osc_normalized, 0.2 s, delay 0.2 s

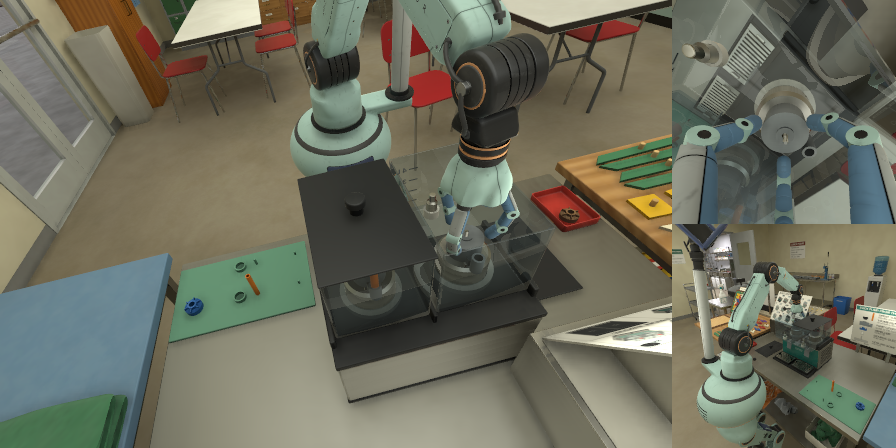R 538 96 999, 0 0 -100, 98 20 0, 59, tips 0 -36 146, 33 18 146, -33 19 146. Base. Camera 868 -132 1418, -71 5 -70, 21 97 -15

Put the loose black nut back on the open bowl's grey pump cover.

[-0.047, 0.030, 0.216, 0.000, 0.000, 0.000, 0.07, 0.000, 0.000, 0.000, 0.000, 0.000, 0.000, 0.000, 0.000, 0.000, 0.000, 0.000, 0.000]
